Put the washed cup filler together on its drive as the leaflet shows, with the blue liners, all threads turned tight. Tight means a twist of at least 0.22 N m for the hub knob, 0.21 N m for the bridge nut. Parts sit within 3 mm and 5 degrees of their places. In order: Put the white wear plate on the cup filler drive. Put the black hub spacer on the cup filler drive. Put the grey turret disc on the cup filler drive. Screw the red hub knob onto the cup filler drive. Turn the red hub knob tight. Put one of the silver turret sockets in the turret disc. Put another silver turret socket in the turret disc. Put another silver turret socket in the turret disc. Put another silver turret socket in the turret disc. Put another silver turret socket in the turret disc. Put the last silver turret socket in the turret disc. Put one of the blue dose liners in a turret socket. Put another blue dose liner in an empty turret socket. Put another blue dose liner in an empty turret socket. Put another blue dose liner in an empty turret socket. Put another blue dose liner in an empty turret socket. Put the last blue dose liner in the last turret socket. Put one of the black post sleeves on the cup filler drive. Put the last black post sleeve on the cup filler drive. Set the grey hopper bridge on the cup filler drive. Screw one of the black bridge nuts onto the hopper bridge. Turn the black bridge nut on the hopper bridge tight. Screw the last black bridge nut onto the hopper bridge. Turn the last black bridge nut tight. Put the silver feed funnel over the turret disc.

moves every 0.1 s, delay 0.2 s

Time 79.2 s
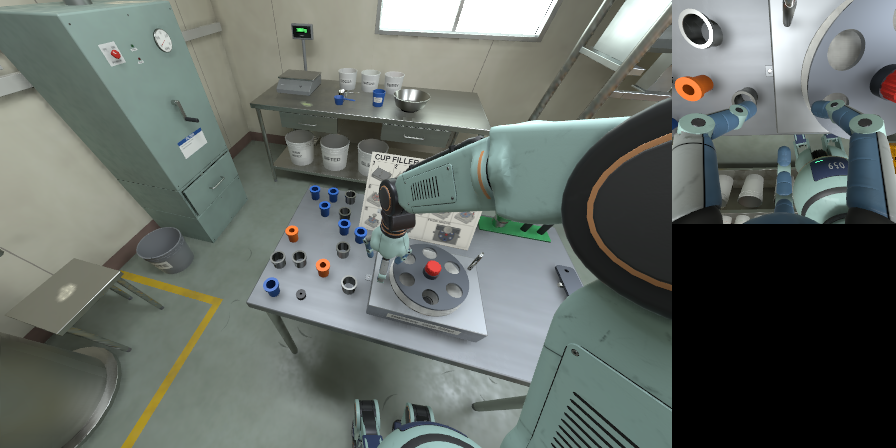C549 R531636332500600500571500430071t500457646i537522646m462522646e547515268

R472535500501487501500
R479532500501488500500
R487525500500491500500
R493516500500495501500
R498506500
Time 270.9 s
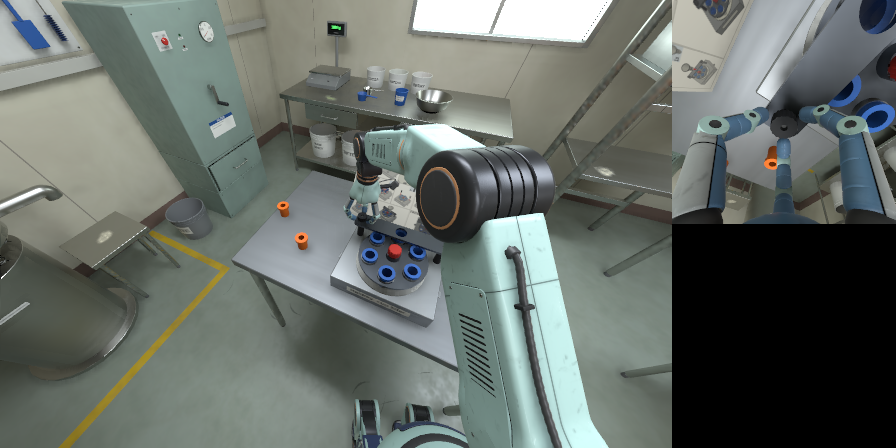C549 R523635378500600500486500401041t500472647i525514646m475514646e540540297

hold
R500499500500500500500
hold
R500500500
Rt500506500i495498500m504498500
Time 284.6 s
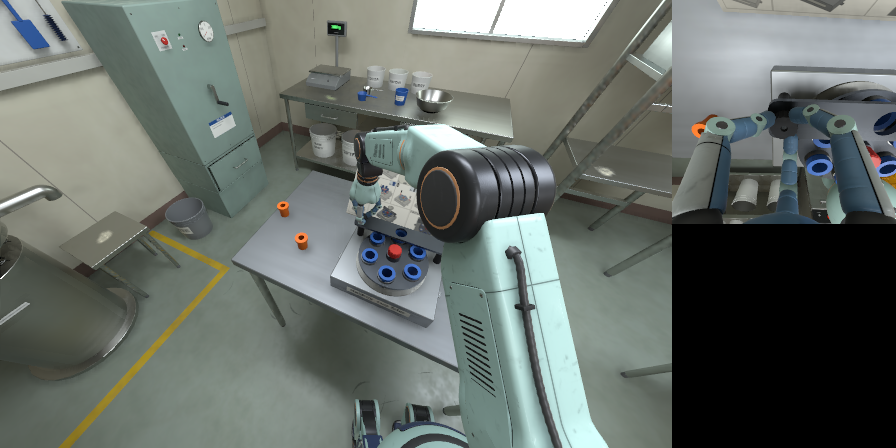C549 R523635377500600500560500420024t500480645i519504645m488517645e540540297

R500495500t500490500i508508500m487503500
R500492500t500487501i510510501m484501501
R502484498500498500500t500492501i506509501m488499501
R506475494500493500500i502506501
R515474485500488500500m498498501
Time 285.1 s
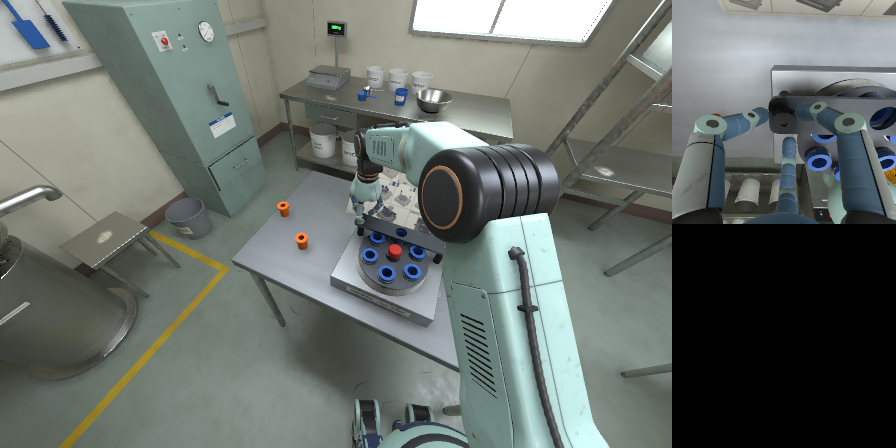C549 R523632378500600501558500419044t500469645i528510646m478519646e540540296

R527482473500484500500
R535494466499482500500m499499500
R538504463499481500500i499501500
R538511463499481499500
R538514462500481499500
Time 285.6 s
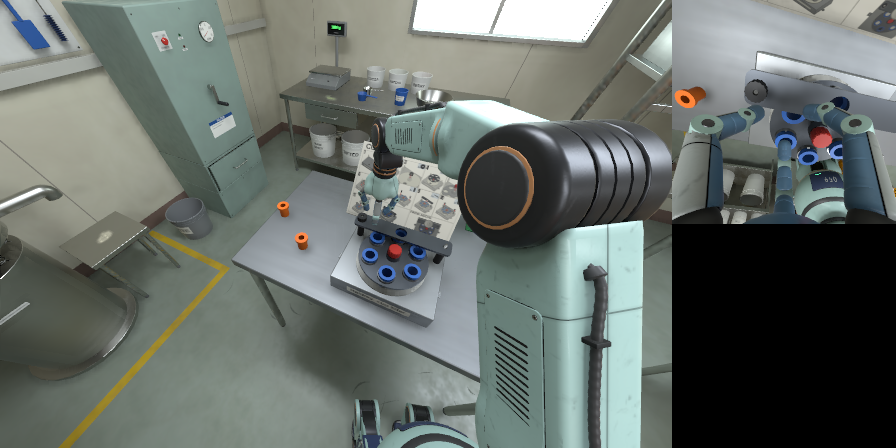C548 R533622367500600501576501435051t500466646i530516647m472517647e546528286

R538514463500481500500
R538514463499481500500
R538514464499481499500
R538515463499481499500
R537514463499481500500
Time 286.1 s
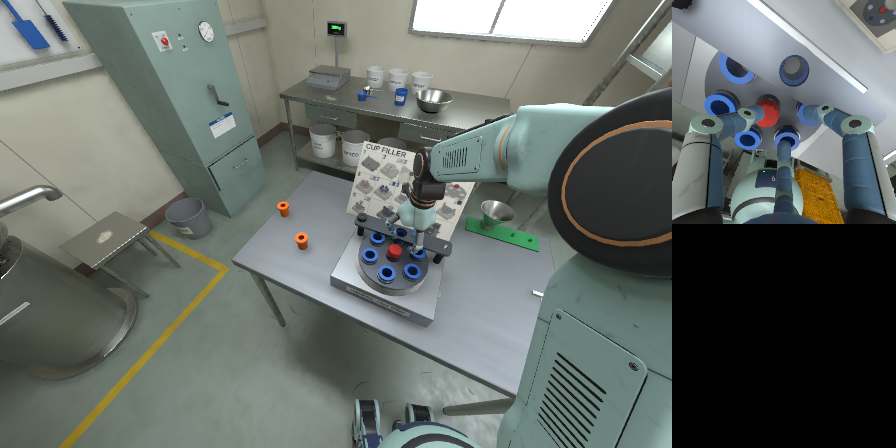C548 R554629347499600501594501466051t500466646i529517647m471517646e554518273

R537514463499481500500
R538514464500481499500
R538514464500481499500
R538514463499481499500
R537514464499481499500
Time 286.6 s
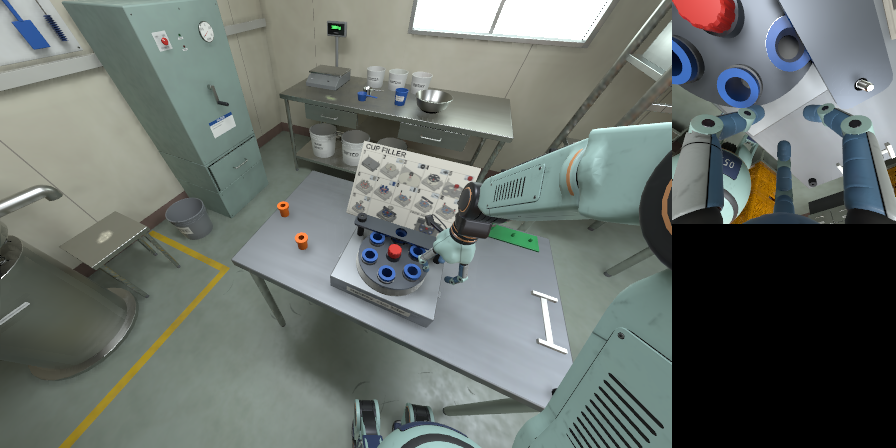C549 R575637327499600501600501501051t500466646i529517647m471517646e559514264

R538515463500481500500
R537514463500481500500
R537514463499480499500
R537514464499480499500
R538515464500481499500
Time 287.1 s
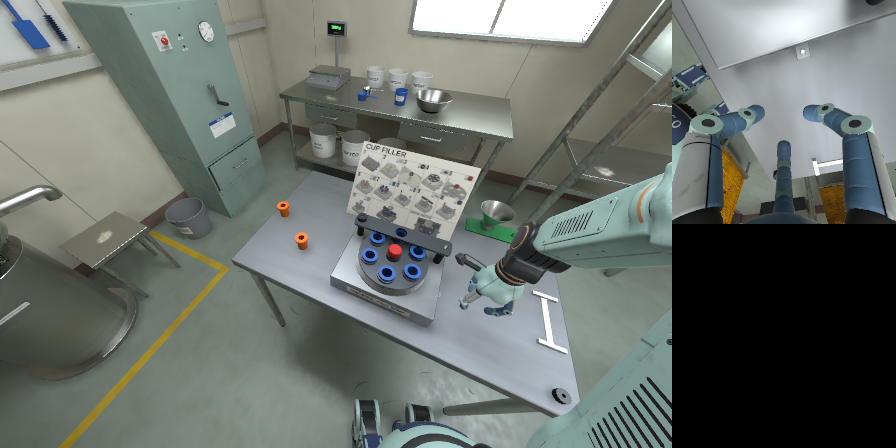C549 R595645306499600501594501535051t500466646i529517646m471517646e566513260

R538515464500481499500
R538514464499481499500
R538514463499481499500
R538514464499481499500
R539515464499480499500
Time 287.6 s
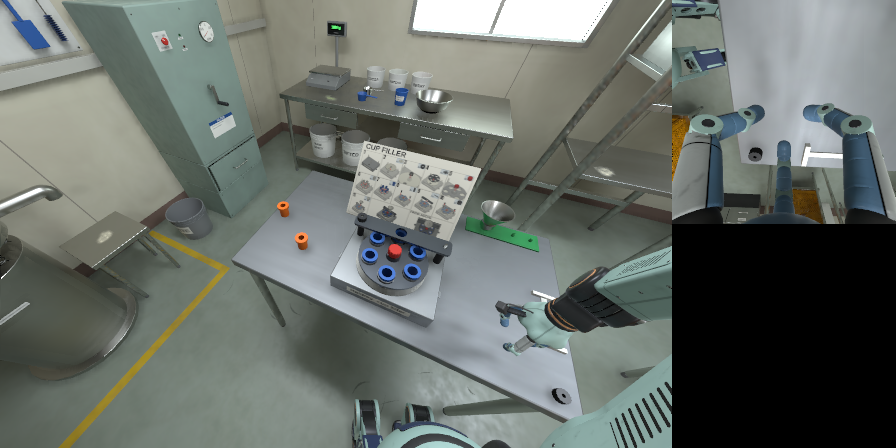C549 R615652286499600501575500566051t500466646i529517646m471517646e577515260

R538516465499481499500
R536516466500482499500
R531515471500484499500
R523512479499488499500
R513508488499493499500
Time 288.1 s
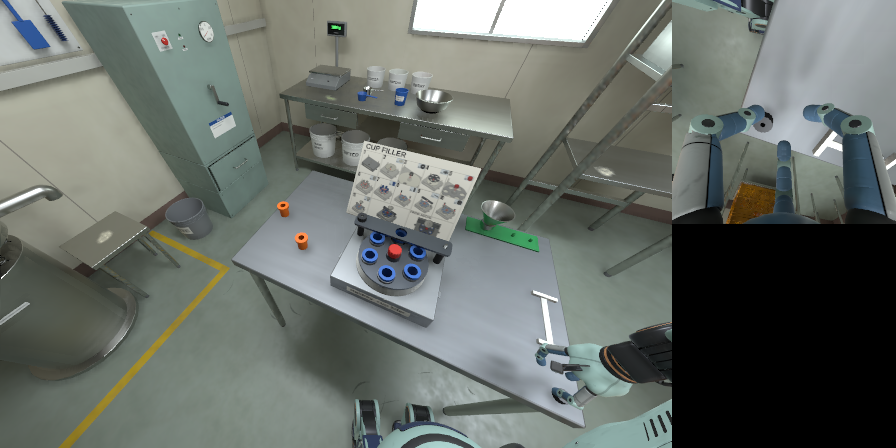C549 R635661266499600501548500588051t500466646i529517647m471517646e594521257

hold
R501501500
hold
hold
R498504499
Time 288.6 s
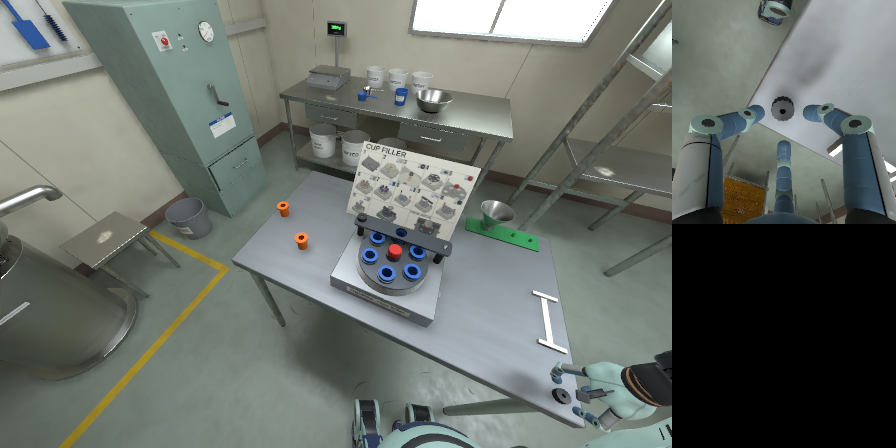C549 R642664260500600500537500593051t500466646i529517646m471517646e601524255

R497509498
R497513499
R497514499
R499512500
R499509500
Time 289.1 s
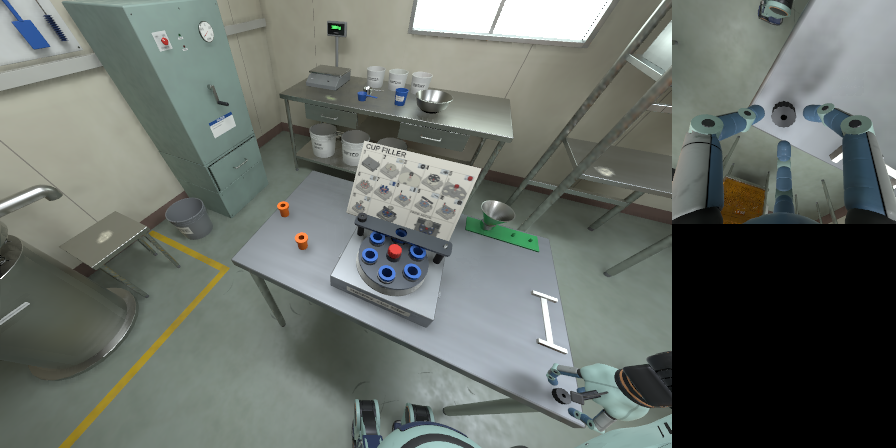C549 R641668260500600500537500593051t500466646i529517646m471517646e603526256

R500504500
hold
hold
Rt500511500i490494500m510494500
hold
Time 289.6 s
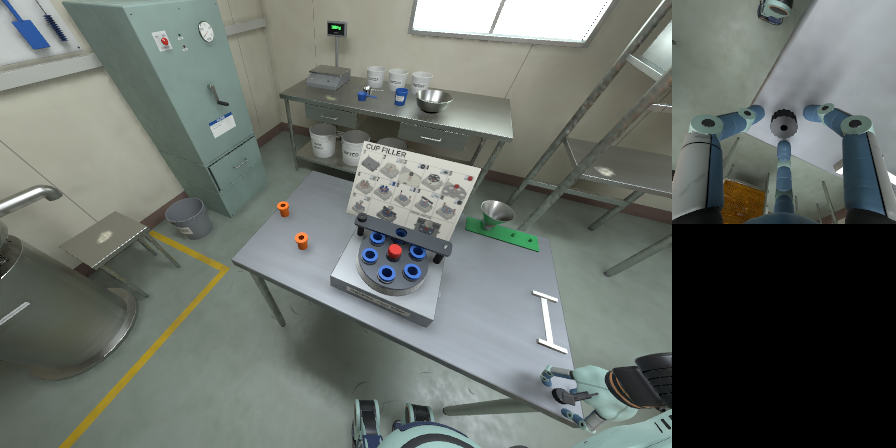C549 R640671260500600500537500593051t500466646i529517647m471517646e605528257

Rt500511500i490494500m510494500
Rt500503500i498499499m502499499
Rt500504499i494496498m505497498
Rt500507497i489494495m510494495
Rt500510495i486492493m513493494
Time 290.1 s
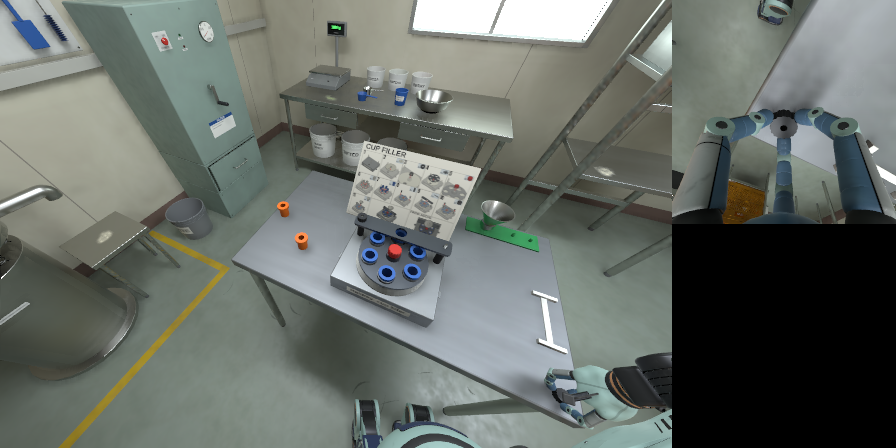C549 R640671260500600500537500593029t500478646i520512646m481511646e605528257

hold
R500497500500499500500t500506498i492495496m507496497
R499491501500498500500t500505498
R497485505500495500500
R492482512500490500500m507497497
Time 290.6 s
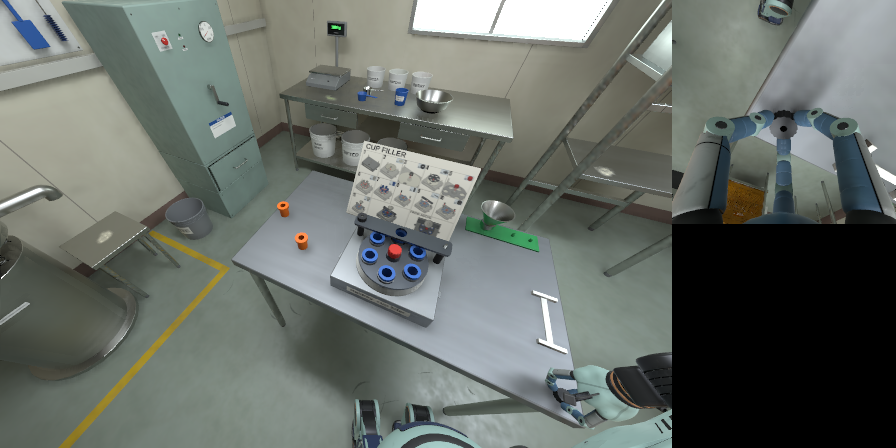C549 R640670260500600500536500593027t500478646i518511646m482510646e605528257

R487482520500486501500
R483483526500483500500
R480483529500482500500
R479484530500481500500
R480485531500481501500
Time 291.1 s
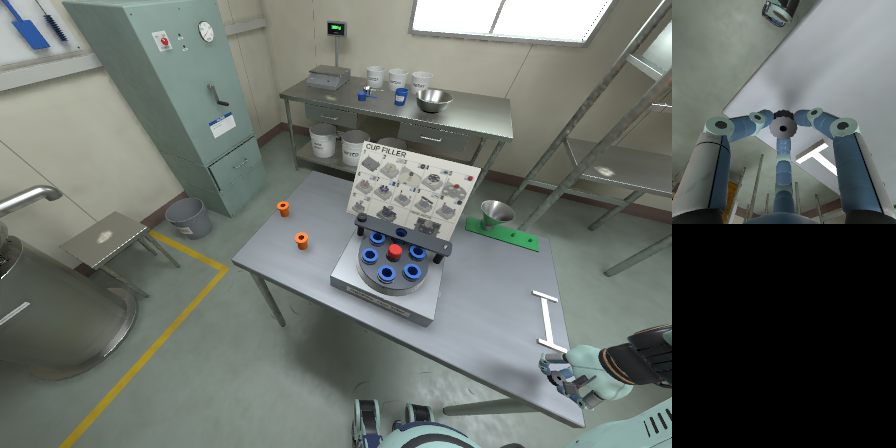C549 R634661269500600500513500599027t500478646i518511646m482510646e595522258

R481485531500482501500
R480485531500482500500
R479485531500481500500
R480485531501481501500i493494496
R481485531501481501500t500507497i491493496m509496496
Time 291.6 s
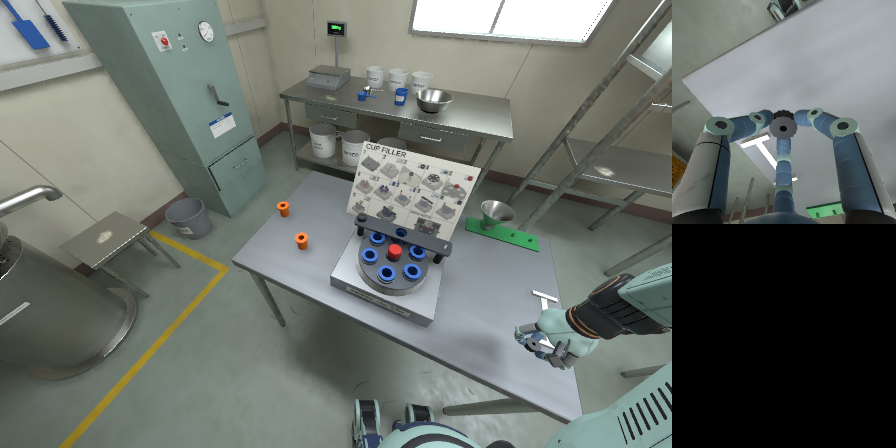C549 R623653286501600499478501598027t500478646i518511646m482510646e582517261

R481485531500482501500t500509497i490493495m510495496
R480485531500482500500t500506498i492495497m507497498
R480485530501481500500
R480484530501481501500m506496497
R480485530500482501500t500507497m507495496
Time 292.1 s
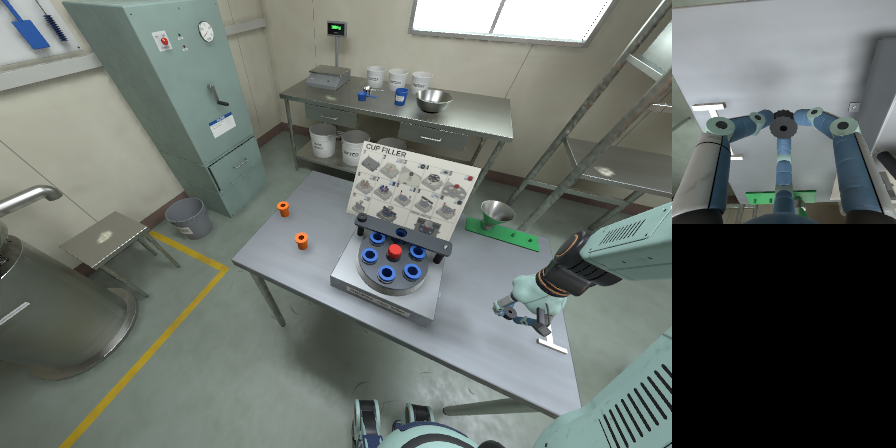C549 R612644303501600499446501584027t500478646i519510646m482511646e573515262

R480485532500481500500
R480485532500481500500t500506497m506496497
R480485531500482501500
R480485531501482501500
R480486531501481501500
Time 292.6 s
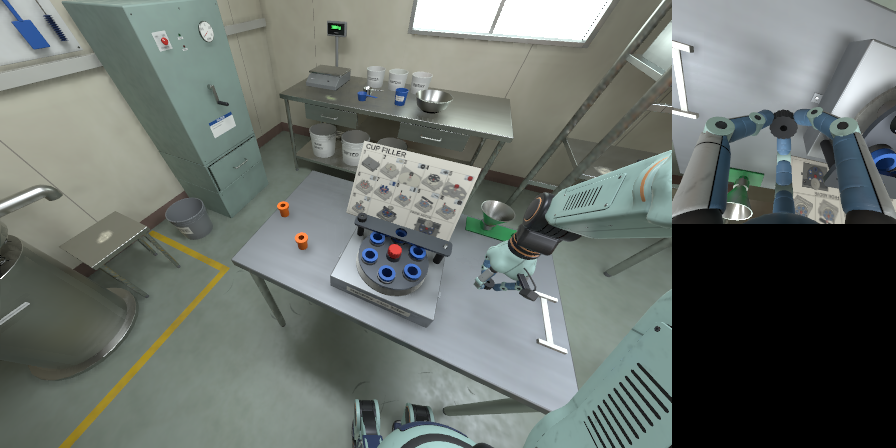C549 R600635322500600499418501557027t500478646i519510646m482510645e567515265

R480487531500481500500
R479489532500481500500
R480491532500482500500
R481495531501483501500
R483499527501485501500
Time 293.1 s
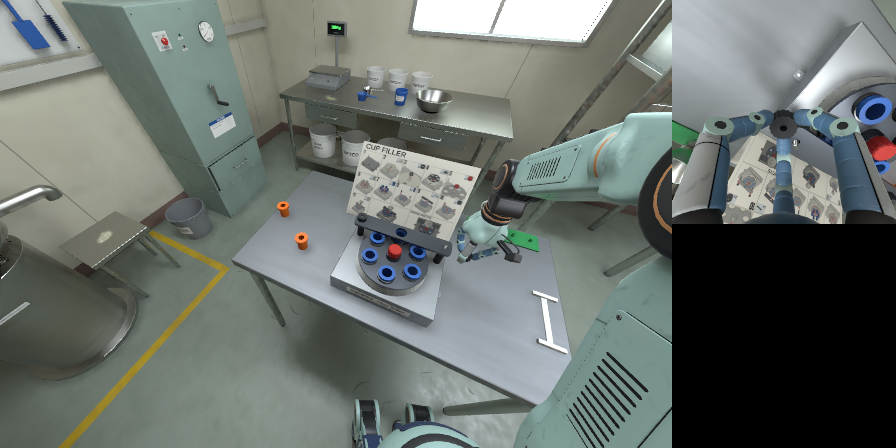C549 R590629338501600499404501528027t500478645i519510646m482510645e565517269

R487503519500489500500
R493503511500494500500
hold
R500500501
R500500500501500500500
